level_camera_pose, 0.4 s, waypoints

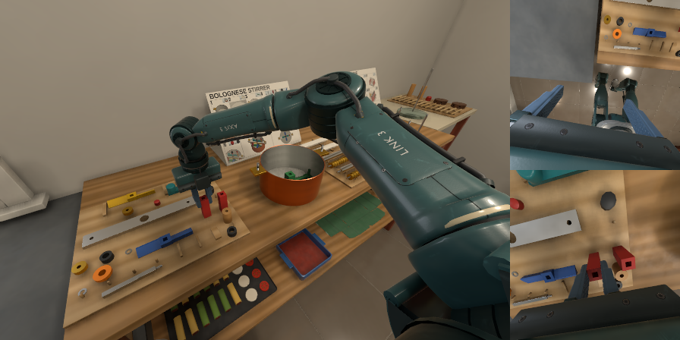R -146 399 399, 1 100 0, 85 -1 52, 21. L -333 166 50, 0 100 0, 91 0 41, 110. Base. Head -24 36. Camera 477, 0 59 81, 100 0 0
R464600350501600500585499552021 L417542263500600500591500541110 B500500500 E500500

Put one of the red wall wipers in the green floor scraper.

R467564352501600500596499528011 L417542262 E499500
